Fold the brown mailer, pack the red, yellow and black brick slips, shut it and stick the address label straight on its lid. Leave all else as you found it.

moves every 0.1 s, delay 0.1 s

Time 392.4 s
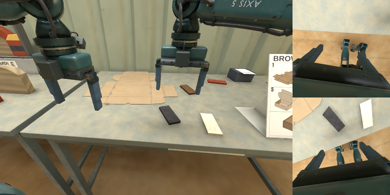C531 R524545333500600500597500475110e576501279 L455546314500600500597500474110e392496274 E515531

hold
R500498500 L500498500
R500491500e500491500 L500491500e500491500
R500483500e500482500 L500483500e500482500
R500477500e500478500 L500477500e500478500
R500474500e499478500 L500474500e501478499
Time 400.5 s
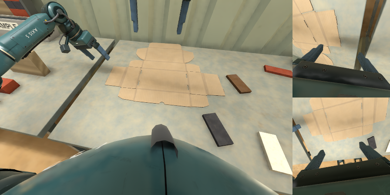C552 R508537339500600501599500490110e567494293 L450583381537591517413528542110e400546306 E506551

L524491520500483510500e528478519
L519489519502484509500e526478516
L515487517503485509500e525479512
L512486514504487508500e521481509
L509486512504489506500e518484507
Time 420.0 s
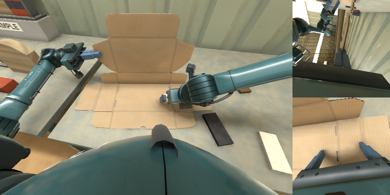C551 R531601328493585553599500513110e602520292 L459560357598481495507507600002e395579287 E506551

L504520552460491504524
L504516532475495503500
L504508512491498502500
hold
hold
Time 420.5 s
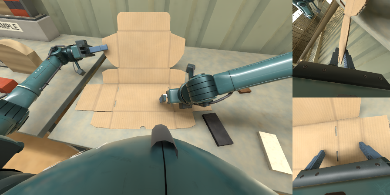C551 R531601328493585553599500513110e601520292 L460565373598487512496550587025e398576292 E506551

hold
L497502501500498501474
L480506501502491505500
L465512502505484510500
L472522500508484520500
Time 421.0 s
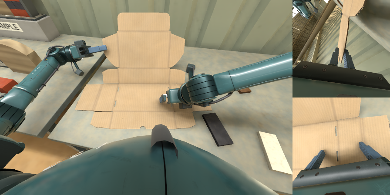C551 R531601328493585553599500513110e601520292 L454567374597492521485547587007e391575285 E506551

L489531498510489529500
L498536498510496532500
L500539497509502532500
L505538495509511529500
L512535492507521525500
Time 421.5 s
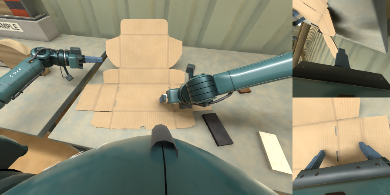C551 R531601328493585553599500513110e601520292 L450585372587537533460512591000e384568282 E506551

L518527487504529516500
L520515481502532507500
L511500476501521502500
L502488473
L505487468
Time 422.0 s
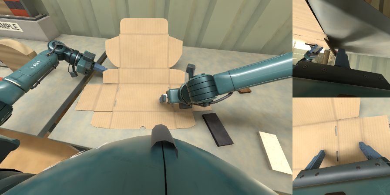C552 R531601328493585553599500513110e601520292 L457592362585553499501499600000e389568289 E506551

L512486469
L521489475499500496500
L527492484499500491500
L531497494500496490500
L531502503500491491500
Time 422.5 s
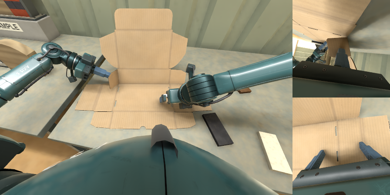C551 R531601328493585553599500513110e601520292 L467587349589546500500500600000e385569281 E506551

L527507509500488491500
L522511513501488492500
L516512514501490496500
L510512513500492499500
L505509509500495500500
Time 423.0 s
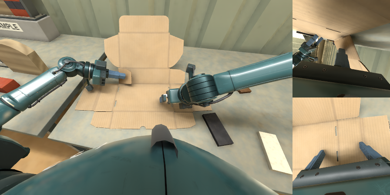C551 R531601328493585553599500513110e601520292 L479590354592534519480500598000e388575281 E506551

L501504503500499500500
L495495494499505501500
L487487486499510503500
L480485484499513506500
L475488487499514508500
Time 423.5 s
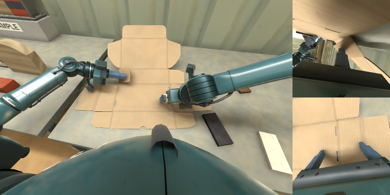C551 R531601328493585553599500513110e601520292 L476588351592537512487500599000e386572281 E506551

L472491493499511508500
R501508499 L471493495499507508540
R501501499 L476491480500503509540e481477485
R499493500496501499500 L485489462500501512540
R492487504487503499500e490494504 L502490455500500519540
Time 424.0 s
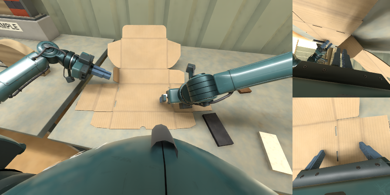C552 R531600327493586551599500513110e601518291 L462583342585553499501500600016e377560275 E506551

R482487509476504499500e481496511 L517494458500500526540
R476495511470505499500 L527498462500500530540
R472502510469505499500 L531500464500500532540
R471506509469506499500 L527508464500500532540
R472506509470506499500 L519519464501500532540
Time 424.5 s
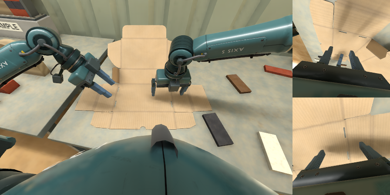C552 R519597333499600506600501503110e583522302 L473581319546589500501499600061e386556290 E506551

R482504505481503500500 L509529466501499531536
R494501502494501500500 L501534471501499530500e539499535
L499523482500500520500e524494522
L499507494500500507500e509495508
L499501499
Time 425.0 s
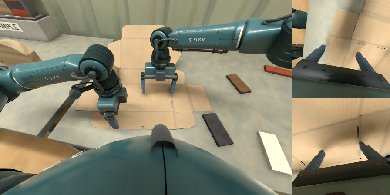C552 R513599335500598482600500499110e575527305 L476595305500600503501497600102e402556305 E506551

hold
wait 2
L500500500
hold
hold
R500505500 L500512499
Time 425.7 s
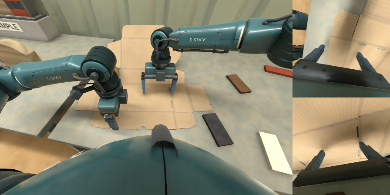C552 R513599335500599483600500499110e575527305 L476594305500600503501497600102e402555305 E506551

R500510500 L500523499500500500497
R500513500 L500525500
R500513500 L500520501500500500492
R500509500 L500512502
L500512505499500500492
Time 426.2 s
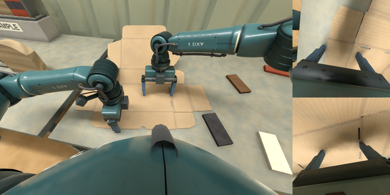C551 R513602336500599484600500499109e575529306 L476602306500600503501497600094e401560304 E506551

hold
L500512504498500501492
hold
L500511504498500500500
L500511503497500500500
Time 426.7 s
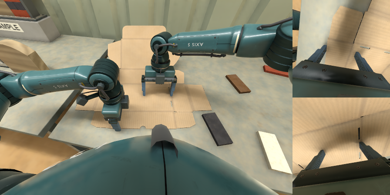C551 R513602336500599484600500499109e575529306 L476602306500600503501497600089e401559304 E506551

R500509500 L500510503495500500500
L500508503492500500500
L500506503487500500500
L500504503483500500500
L500503503481500500500
L500502503480500500500
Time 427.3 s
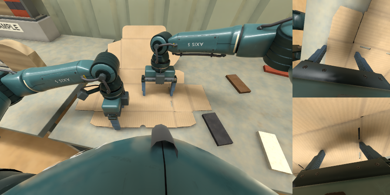C551 R513602336500599484600500499109e575529306 L476600306500599487501513599088e402559305 E506551

L500501503479500500500e504498504
L500501503478500500500e505493506
L500501504479500500500e507492507
L500501504480500500492e508492507
L500501503484499500500e506494505
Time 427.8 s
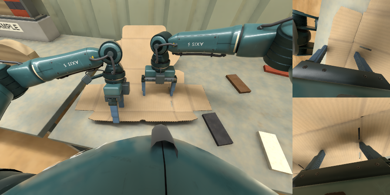C551 R513602335500599484600500499109e575529306 L476596308499589455501545589085e406554308 E506551

L501498496504499500500
L503496490525500500503
L511500488533500500500
L520508489533500500500
L524513494531500500495
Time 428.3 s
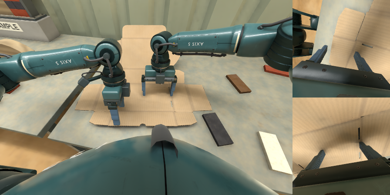C551 R513602335500599483600500499109e575529306 L479596303499599484501516599085e406549309 E506551

L524512500528500500500
L518506508519500500494e525498512
L509501513510500500500e511495506
L503498510504500500500
L501495506
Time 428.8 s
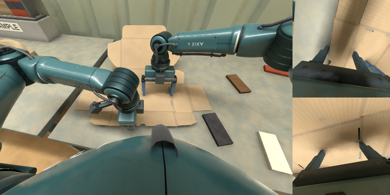C551 R513602335500599483600500499109e575529305 L488599305500598522501478598076e416548314 E506551

L501491507
L501487509500499499495
L501483512
L501481516499500499494
L501483519497500499500
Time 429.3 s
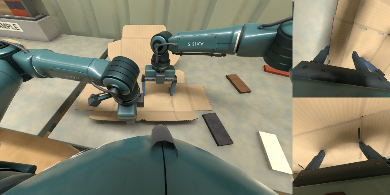C551 R513602336500599484600500499109e575529305 L488592308500598521502479598068e415544314 E506551

L500485523497499499493
L500489526500499500500
L500493527504500500493
L500497526508500500500
L500501526512499500495
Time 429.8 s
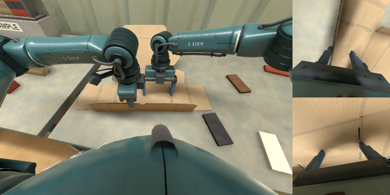C551 R513602335500599484600500499109e575529305 L488586320500598522501478598054e414541314 E506551

L500507523515500500500
L500510520515500500500
L499512516511500500500
L499513513507500500500
L499510508
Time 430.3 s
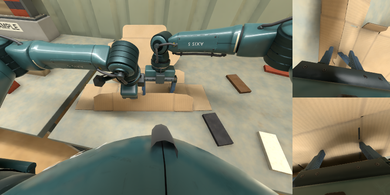C551 R513602336500599484600500499109e575529305 L489589329501590544501456590049e413542314 E506551

hold
hold
hold
hold
hold
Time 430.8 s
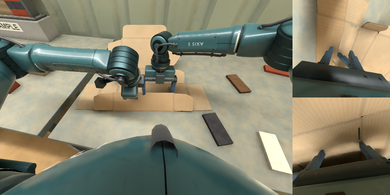C551 R513602336500599484600500499109e575529306 L489590330501589545501455589049e413542314 E506551

hold
hold
L499496494493500500500
L499487484486500500490
L499485474481500500500
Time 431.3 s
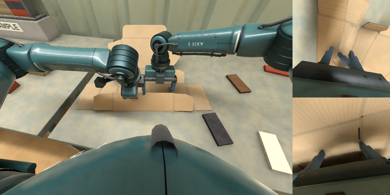C551 R513602335500599484600500499109e575529305 L489588328501592538501462592048e413541314 E506551

L497487470479500499460
L483486482479502492460
L467485498480503483500
L460491502479504477500
L460498500480504473500
